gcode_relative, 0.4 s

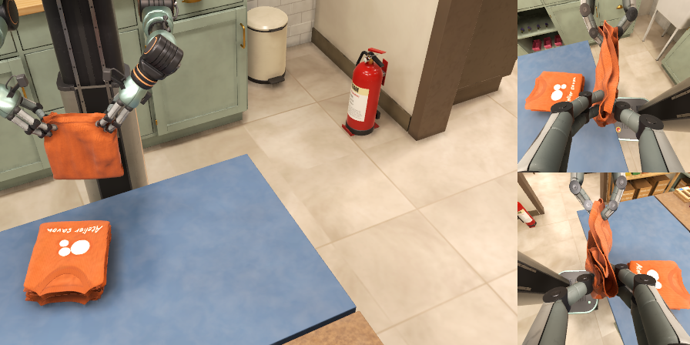R 253 -65 268, 6 68 -73, 100 0 7, 2, tips 0 -13 146, 12 6 147, -12 6 148. L 252 68 268, 6 -68 -73, -100 0 -8, 3, tips 0 13 147, 12 -6 147, -12 -9 146. Base. Camera 1421 279 1162, -72 10 -68, 14 99 1

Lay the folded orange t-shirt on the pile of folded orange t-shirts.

T1 G91 G1 X6.6 Y-1.2 Z-1.7 A0.1 B0.4 C0.0 S0.0
T2 G91 G1 X6.6 Y-1.2 Z-1.5 A0.1 B0.4 C0.0 S0.0
M100 (base) 89.2 -9.7 -2.4
